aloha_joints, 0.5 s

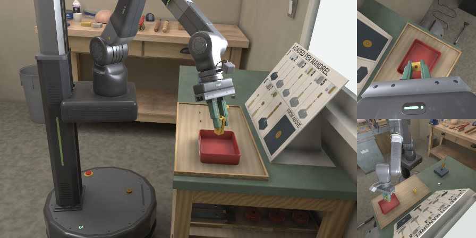R joints 50 40 84 -13 30 24, 387 -535 940, 20 -42 -89, -91 -42 -1, 19. Torso joints 429. Camera 109 -1314 1346, 17 88 -44, 98 -16 6
[0.880, 0.703, 1.461, -0.227, 0.520, 0.426, 0.18, 0.429]

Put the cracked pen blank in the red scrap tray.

[0.891, 0.724, 1.448, -0.235, 0.507, 0.426, 0.00, 0.429]
